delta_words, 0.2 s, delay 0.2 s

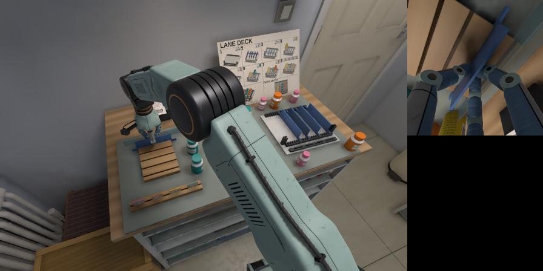R -200 608 501, 0 100 0, -33 0 94, 3, tips 0 -14 147, 7 4 148, -7 4 148. Base. Head -19 50. Camera 1518, 0 76 65, 100 0 0

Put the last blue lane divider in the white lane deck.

R up 3 close 3t500514494i487493490m514492490 B500500500
